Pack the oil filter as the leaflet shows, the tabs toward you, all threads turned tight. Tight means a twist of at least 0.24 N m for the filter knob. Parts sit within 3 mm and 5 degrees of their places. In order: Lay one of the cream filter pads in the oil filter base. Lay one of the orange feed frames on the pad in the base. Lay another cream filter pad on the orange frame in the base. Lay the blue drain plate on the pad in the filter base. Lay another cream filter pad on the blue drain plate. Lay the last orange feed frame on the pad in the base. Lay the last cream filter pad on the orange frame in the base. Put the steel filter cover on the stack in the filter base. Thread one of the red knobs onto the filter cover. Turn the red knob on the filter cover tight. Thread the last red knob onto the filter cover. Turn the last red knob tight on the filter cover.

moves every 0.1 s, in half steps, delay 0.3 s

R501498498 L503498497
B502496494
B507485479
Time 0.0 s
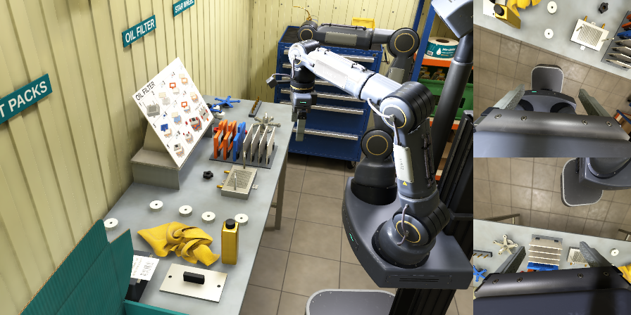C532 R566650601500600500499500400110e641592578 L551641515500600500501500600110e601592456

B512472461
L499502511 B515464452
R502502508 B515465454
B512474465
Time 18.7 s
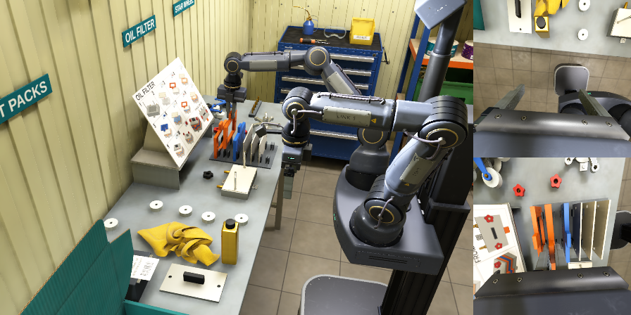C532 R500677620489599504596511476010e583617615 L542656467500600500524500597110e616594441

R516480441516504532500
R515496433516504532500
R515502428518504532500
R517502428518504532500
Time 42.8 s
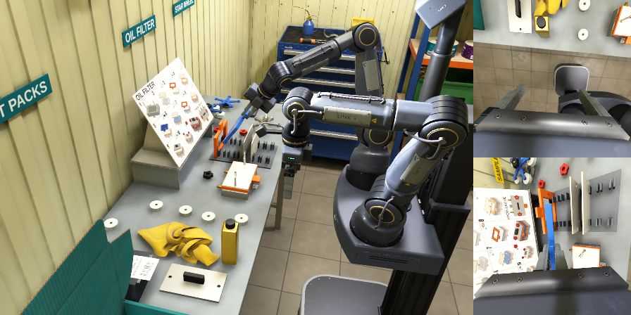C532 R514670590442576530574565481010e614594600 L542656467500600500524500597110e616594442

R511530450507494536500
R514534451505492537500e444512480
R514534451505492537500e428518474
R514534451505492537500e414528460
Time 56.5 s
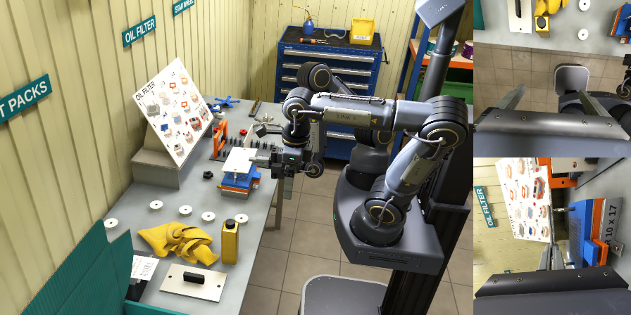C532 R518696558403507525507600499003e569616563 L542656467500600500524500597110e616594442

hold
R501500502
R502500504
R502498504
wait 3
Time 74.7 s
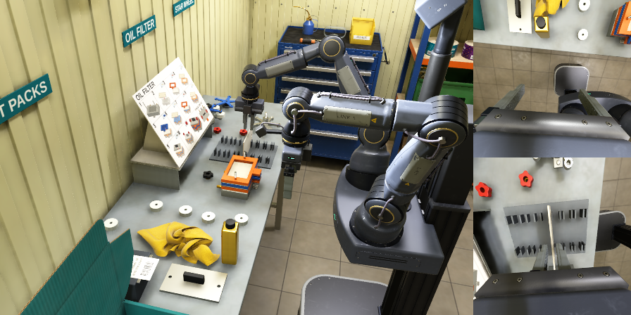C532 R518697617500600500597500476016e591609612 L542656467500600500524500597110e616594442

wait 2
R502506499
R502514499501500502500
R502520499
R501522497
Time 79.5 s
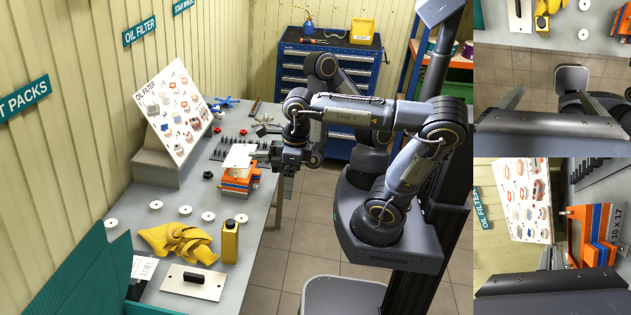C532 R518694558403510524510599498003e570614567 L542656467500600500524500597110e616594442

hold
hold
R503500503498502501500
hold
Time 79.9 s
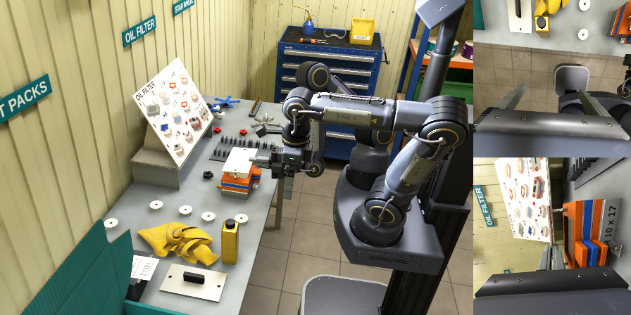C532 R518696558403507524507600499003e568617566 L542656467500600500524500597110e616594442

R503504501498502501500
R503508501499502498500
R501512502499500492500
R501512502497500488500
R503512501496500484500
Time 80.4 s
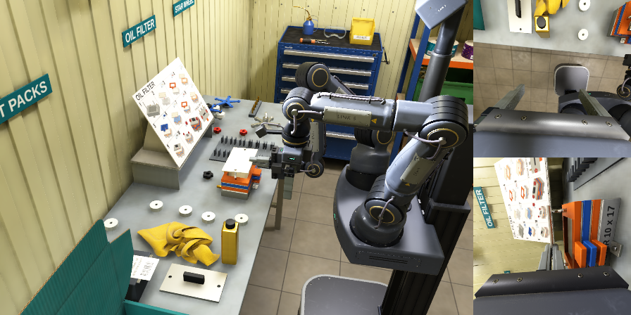C532 R518697558403507525507600498003e568618565 L542656467500600500524500597110e616594442

R503510501495500483500
R503506501496500486500
R503504501497500493500
R503502501
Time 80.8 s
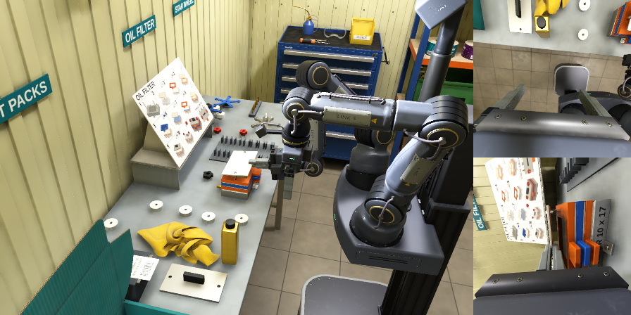C532 R518700558405517525517598496003e570615569 L542656467500600500524500597110e616594442

hold
hold
R503498501500500500510
hold
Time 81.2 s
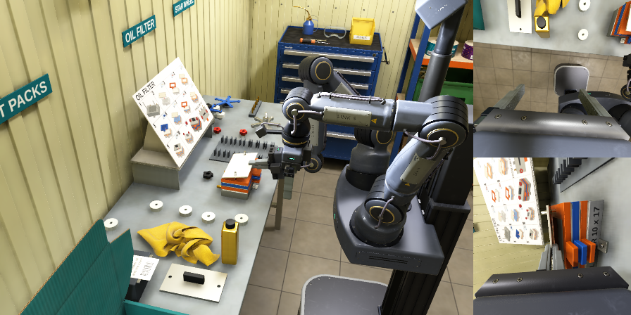C532 R518701558406523524522597494003e571614570 L542656467500600500524500597110e616594442

hold
hold
hold
hold
R514500498 L494510492500502500460
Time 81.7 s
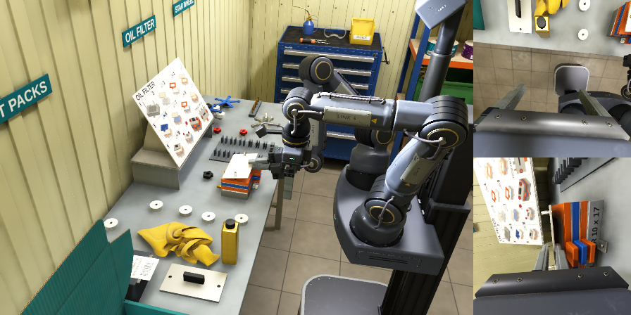C532 R518701558406523524522597494013e571613570 L542656467500600500524500597110e616594442

R528498495 L483524481500502500460
R534490492500504494500 L470544465500500500460
R531478496500508485500 L460558452
R525466503499510477500 L455564445498500501460
R520460511497514471500 L453564444498500501460
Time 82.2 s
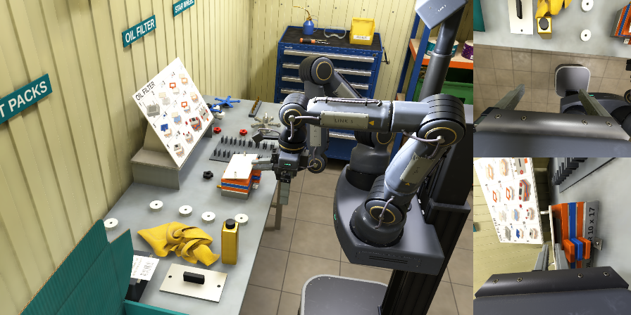C532 R522700557406525525524597494013e573612569 L538661462501600501524499597105e613593443

R516464528493512468500 L451566445499500503462
R515474546491508469539 L450566443
R517482567487506469500 L450566443
R518488579484506468500 L453566444
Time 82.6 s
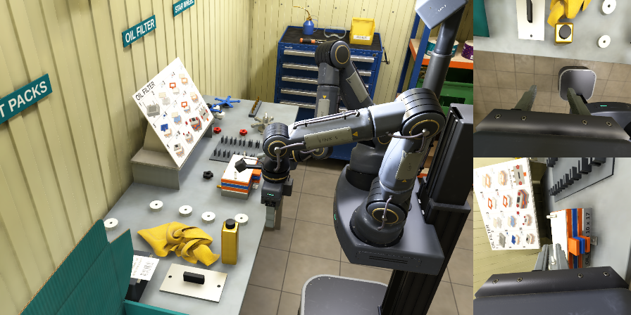C532 R527692561418547532545588488013e589600579 L526678448501600500524500597040e601593449

R519490587484506468500 L452568442
R518490588485504469500 L450566443
R518488588485502469500 L450566443
R519488587486504467500 L450566443
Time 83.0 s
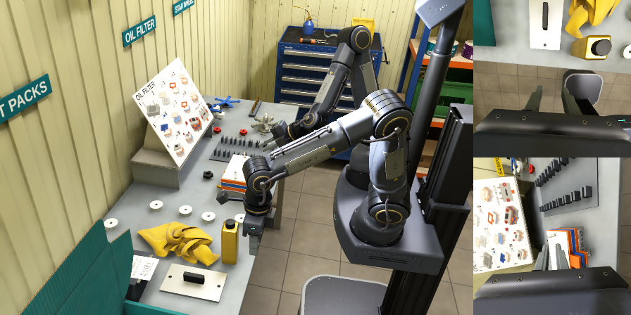C532 R530689579433568529564573476032e610594595 L515693435501600500524500597038e584597451

R518490584486504467500 L458558452
R519492585484502468500 L465550458
R522498584485502469500 L475532471
R521508582485502469500 L487516484
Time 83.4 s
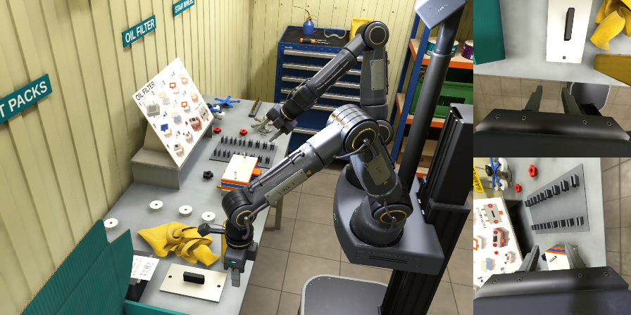C532 R534687598453585522578552466052e624593602 L505707423501600500524500597038e568606449

R521522582484504468500 L495506493
R521534580485504469500
R518546579486502471500
R519556577486502471500 L503498501
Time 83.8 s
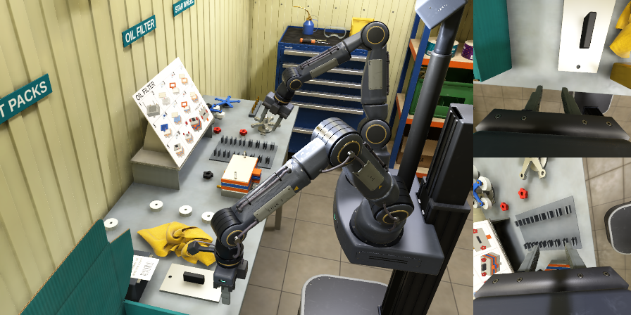C532 R538690616475596512587528459052e622594605 L502711420500600500524500597038e562611447

R517560567487504475500
R515558557491504478500
R511546537495502487500
R505530517498500494500
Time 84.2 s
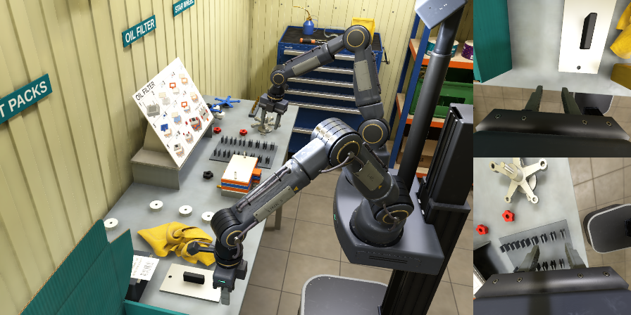C532 R541701631493600503589508456052e610600612 L501711420500600500524500597038e563611447

R504514505
hold
hold
hold
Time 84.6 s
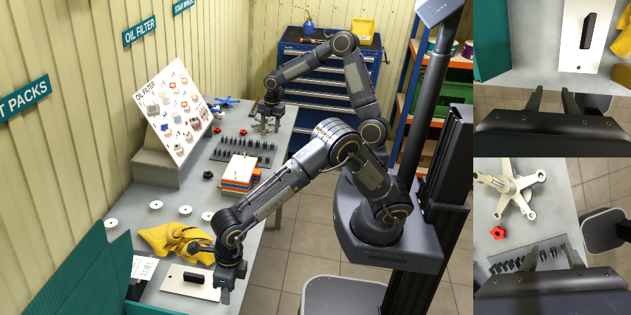C532 R542708636500600500589500455052e604605616 L502711420500600500524500597038e563611447

hold
hold
R499498498
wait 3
B503498500
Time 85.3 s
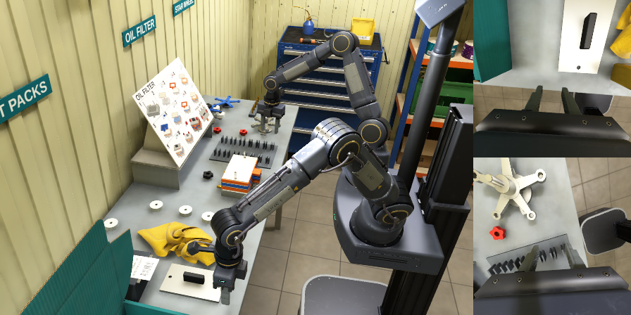C532 R542708636500600500589500455052e604605616 L502711420500600500524500597038e563611447

B513492501
B525483503
B537475504
B543471504
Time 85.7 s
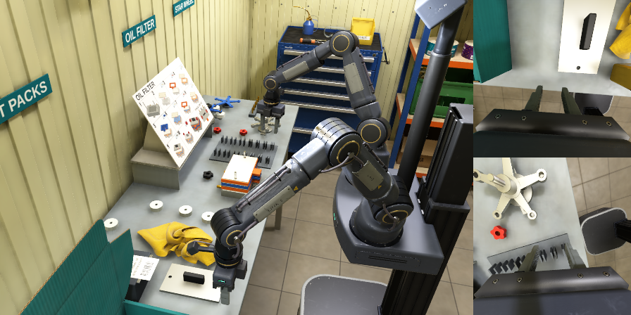C532 R540708637500600500589501455052e602605617 L500711421500600500524500597038e561611449

B544470504
B540473505
B533479504
B521486502
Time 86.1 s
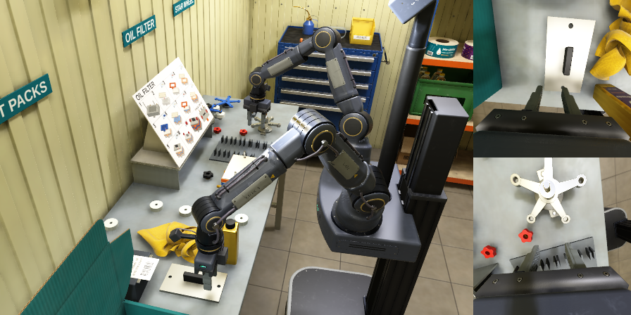C532 R522708651500600500590500456052e585605632 L485711435500600500523500597038e546611463

B508494500
hold
hold
hold
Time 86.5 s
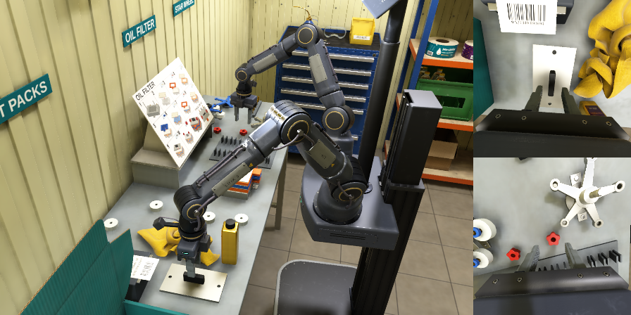C532 R513708659500600500590500457052e576605639 L478711442500600500522500598038e539611470

hold
hold
hold
L502500499
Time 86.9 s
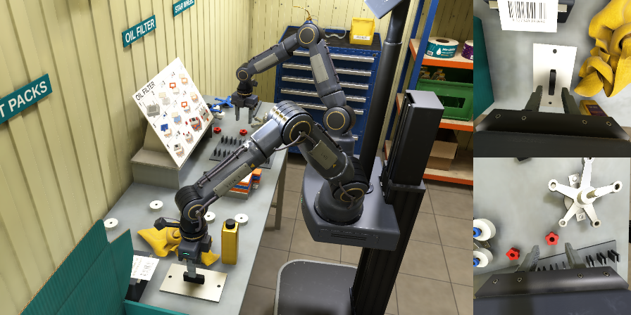C532 R514708658500600500590500457052e576605639 L478711442500600500522500598038e538611470

L500512500
L500526500
L501538502
L500542500500498500500
L500534500
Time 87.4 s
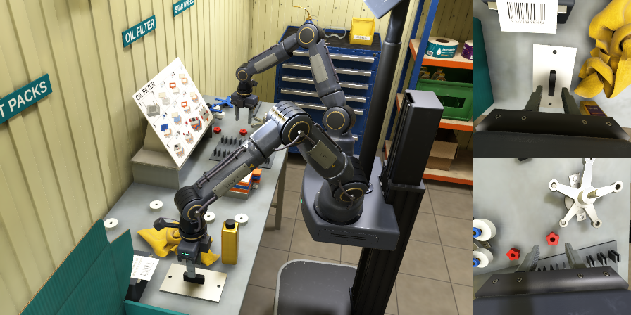C532 R514708658500600500590500457052e576605639 L478714442500600500522500598038e537612470

L500520500
L501508502
hold
hold
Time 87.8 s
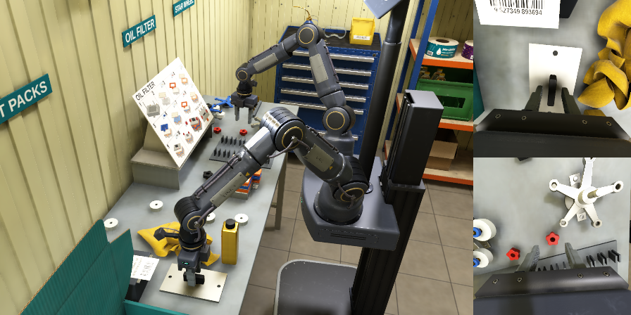C532 R514708658500600500590500457052e576605639 L477722442500600500521500598038e534616469

L502498499500500500462
hold
hold
hold
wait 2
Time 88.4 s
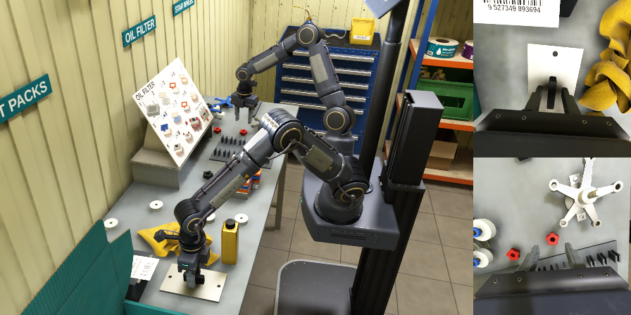C532 R514708658500600500590500457052e576605639 L477722442500600500521500598038e534616469

hold
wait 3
L503486501
L503470501
L500440500
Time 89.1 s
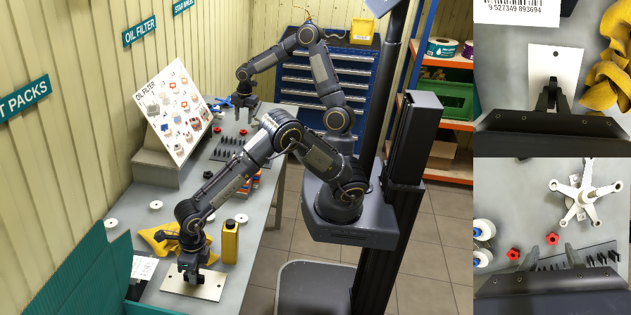C532 R514708658500600500590500457052e576605639 L477722442501600500521500598014e534616469

L500414500
L502396499
L503398501
L503398507501506502500
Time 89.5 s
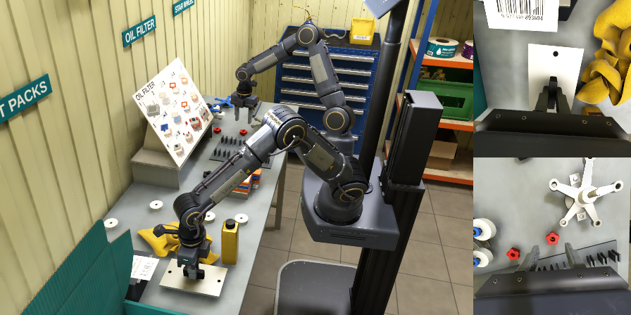C532 R514708658500600500590500457052e576605639 L477712442501600500521500598014e538612470

L506396515501514502500
L510392526500522500500
L511394534500526500500
L511390539501528502500
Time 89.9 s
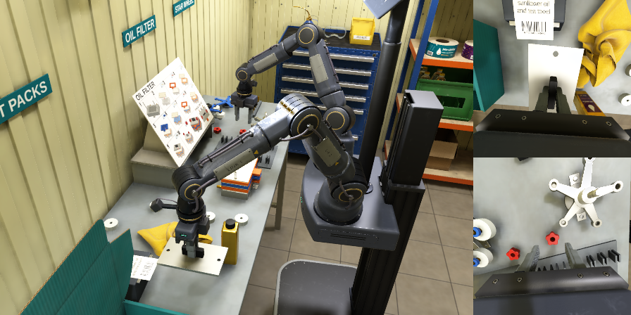C532 R514708658500600500590500457052e576605639 L478691443500600500526500596014e546605471

L512392541501530502500
L515404548500530500500
L519424559500528500500
L521446575501530502500
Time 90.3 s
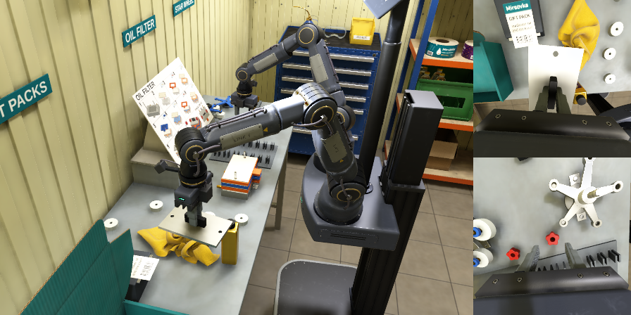C532 R514708658500600500590500457052e576605639 L480668451500600500546499589014e555599473

L526466587501530502500
L531480600500530500500
L533488605500530500500
L531492606500530500500
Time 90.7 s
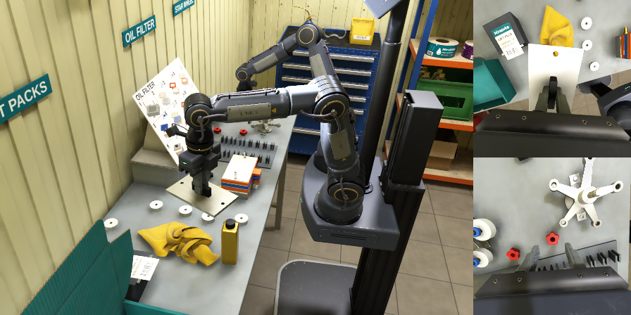C532 R514708658500600500590500457052e576605639 L484657467500600500565500576014e562595475

L532494608500530500500
L533492605500528500500
L533492605502528499500
L532492608502530499500
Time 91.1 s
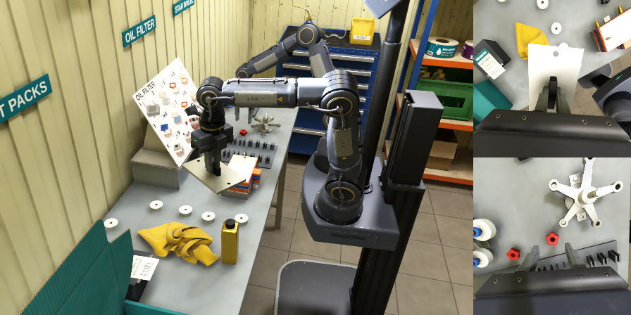C532 R514708658500600500590500457052e576605639 L491657490500600499580500559014e568593476

L531494606500530500500
L533492605501530502500
L532492603502530499500
L532494601502528499500
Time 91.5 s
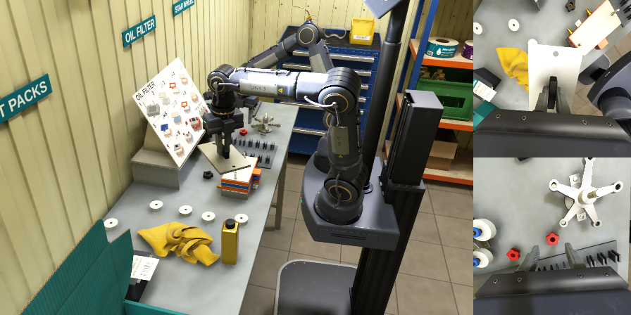C532 R514708658500600500590500457052e576605639 L497657513500600499592500540014e568593479

L529500600500528500500
L528512592500530500500e480500542
L525530580500530500500
L521552563501528502500
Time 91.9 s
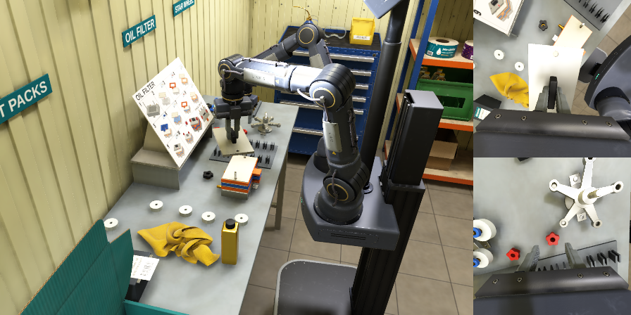C532 R514708658500600500590500457052e576605639 L504658539500600500599500515014e564593486

L516572552503530501500
L514584542502528499500
L513590538500528500500
L510580530500524500500
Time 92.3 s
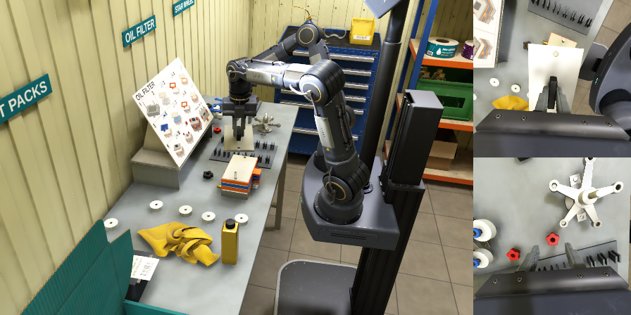C532 R514708658500600500590500457052e576605639 L508670552500600500600500495014e559593494

L508566520500518500500
L506544509
L503522501500502500500
L501504497
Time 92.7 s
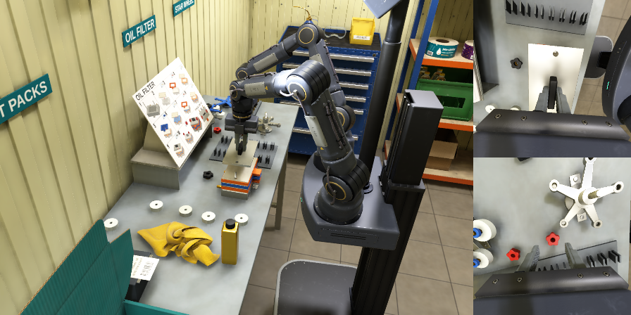C532 R514708658500600500590500457052e576605639 L510689560500600500597500477014e551597501

hold
hold
hold
L501492497
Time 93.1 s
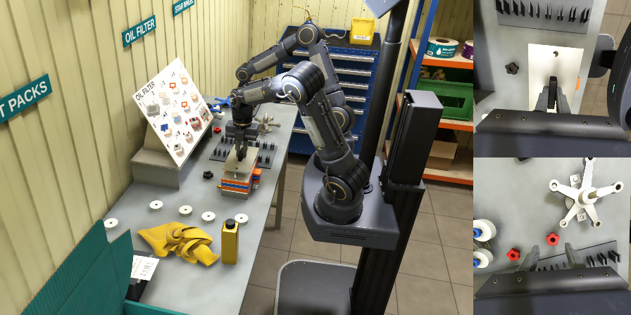C532 R514708658500600500590500457052e576605639 L510693560500600500597500476014e550598503

hold
L500492496
hold
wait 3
L499494498
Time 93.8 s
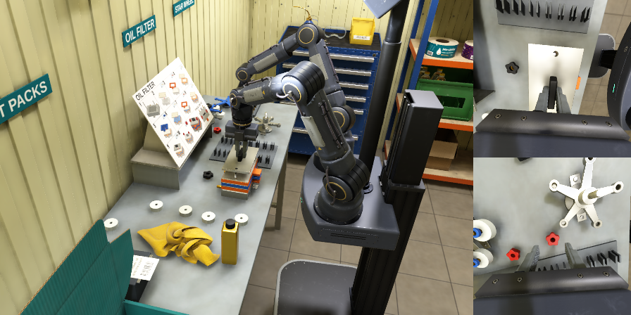C532 R514708658500600500590500457052e576605639 L510693560500600500597500476014e550598503

L499496498500502500500
L499496496
L499496498499500503500
L499500498
L502504499
L503506497
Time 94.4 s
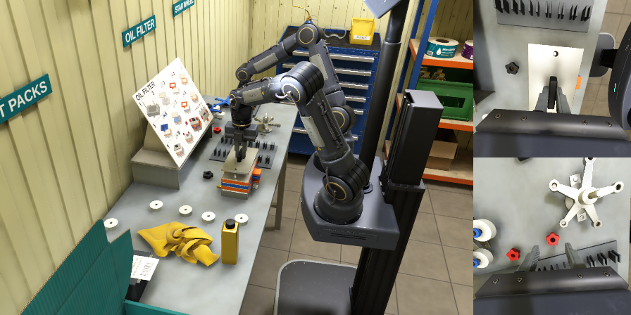C532 R514708658500600500590500457052e576605639 L509694560499600499597501476014e549598503

L503512497
L501516497
L501516497
L502512499
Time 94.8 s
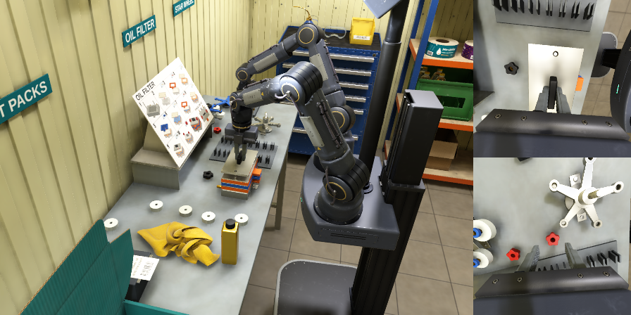C532 R514708658500600500590500457052e576605639 L510697560499600499597501476014e548599504

L502504499
L501500497
hold
L504494499
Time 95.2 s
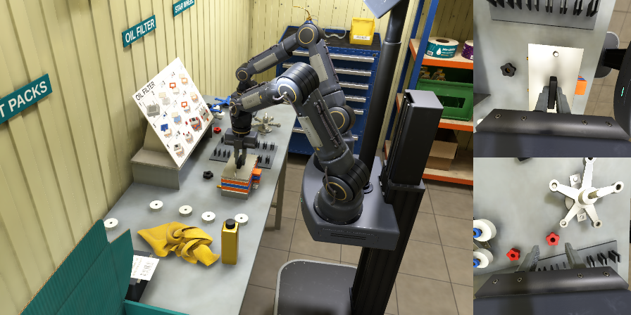C532 R514708658500600500590500457052e576605639 L509701560499600499597500476014e547600506

hold
hold
L501500497500500500512
hold
hold
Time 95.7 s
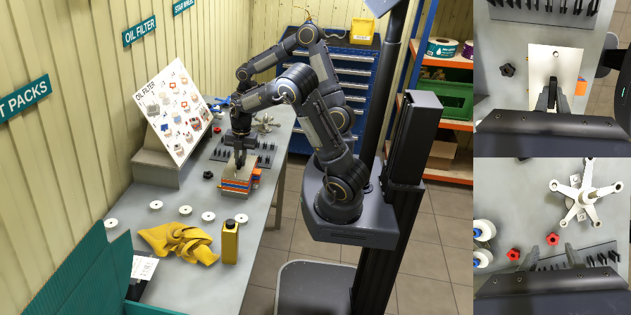C532 R514708658500600500590500457052e576605639 L509702560500600500597500476014e547600506

hold
hold
hold
hold
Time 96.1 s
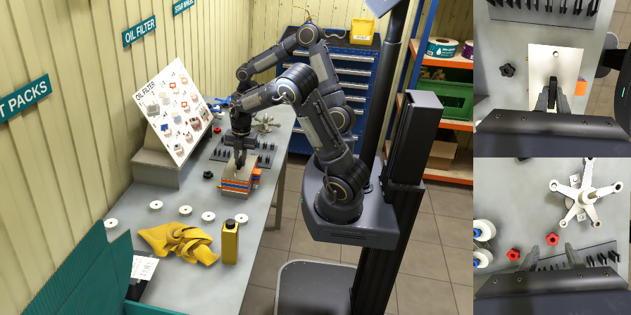C532 R514708658500600500590500457052e576605639 L509702560500600500597500476026e546600506

hold
R501508497
R501522497
R501536497
R504542499
R504542499
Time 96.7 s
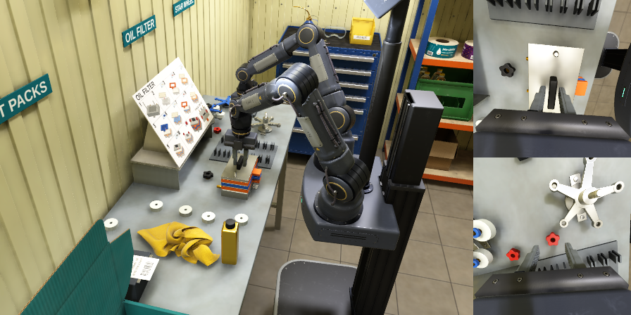C532 R514711658500600500590500457052e575606640 L509702560500600499597500476026e546600506

R502538499
R501528497502500499500
R501514497
R501506497
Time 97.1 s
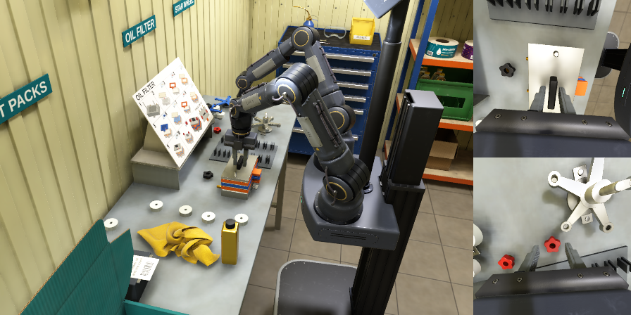C532 R514720658500600500590500457052e570609642 L509702560500600499597500476026e546600506

hold
hold
R501496497500500500460
R501496497500500500460
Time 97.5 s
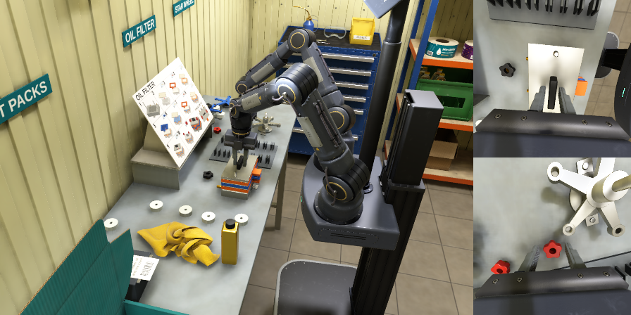C532 R514723658500600501590500457052e569610642 L509702560500600499597500476026e546600506

R501496497500500500460
hold
R501498497501500502461
hold
R502498499500500500500
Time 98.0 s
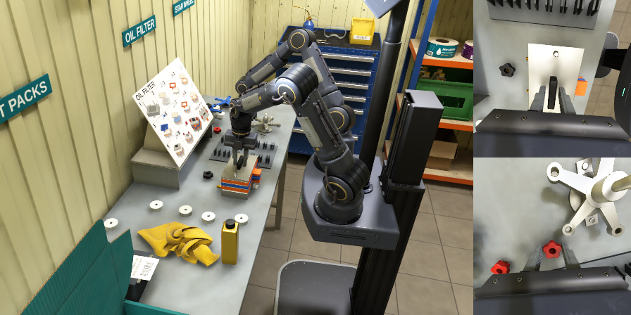C532 R514723658501600500590500457034e569610642 L509702560500600499597500476026e546600506

hold
hold
hold
hold
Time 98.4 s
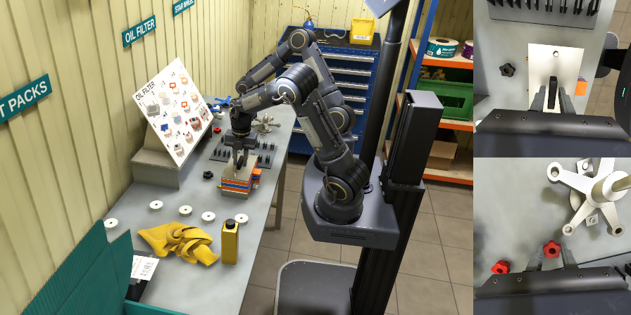C532 R514723658500600501590500457034e569610642 L509702560500600499597500476026e546600506

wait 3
R502498495
hold
R501498497
hold
hold
R501486497 L502484499
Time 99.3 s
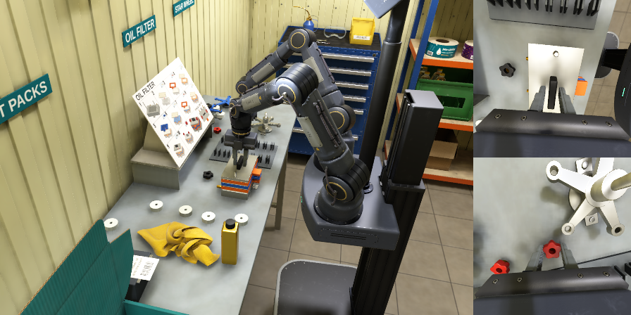C532 R514723658500600500590500457034e569610642 L509702560500600499597500476026e546600506

R503472497500498500500 L503466497
R501452491500490500500 L507448486500498500500
R500436483500482500500 L512436471500494500500
R500428474500472500500 L522438446500488500500
R500428468500466500500 L533452425500482500526
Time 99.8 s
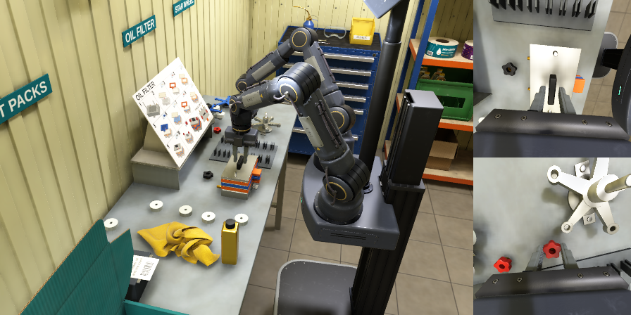C532 R514717657500600500591500460034e572608641 L510696559500600499597500476026e549598503

R499428466500464500500 L538458412500478500500
R498430467500464500500 L539458407500478500500
R497432467500462500500 L539458407500478500500
R499438464500462500500 L539460409500478500500
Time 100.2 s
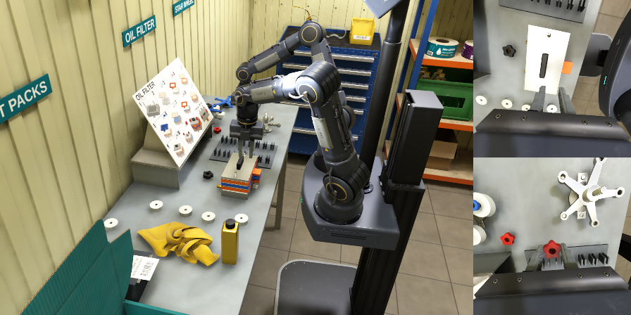C532 R513702651500600500598500483034e579602637 L516684544499600500599500489026e562593489

R498448456500464500500 L539458409500478500500
R498460445500464500500 L540456407499478498500
R496476437500464500500 L539458407499478498500
R496488431500462500500 L539458407500478500500
